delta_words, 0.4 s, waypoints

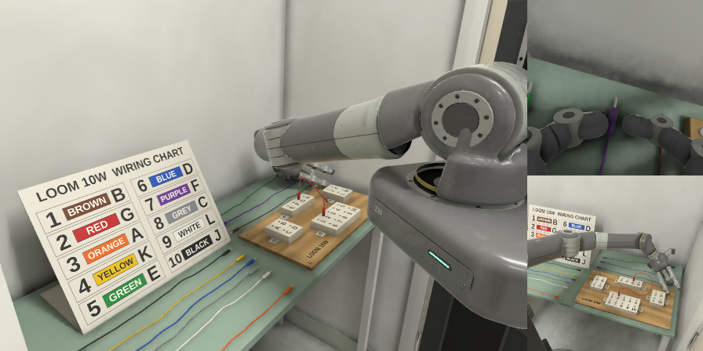R 139 551 1295, 43 72 54, 87 -16 -47, 13, tips 0 -19 158, 30 122 159, 0 17 160, -30 126 155. Base. Camera 562, 0 38 92, 100 -1 0

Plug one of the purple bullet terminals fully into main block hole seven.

R down 8 away 1 tipaway 1 tipleft 1 open 1t500500500i500504496m500500500r500498502 B500500500
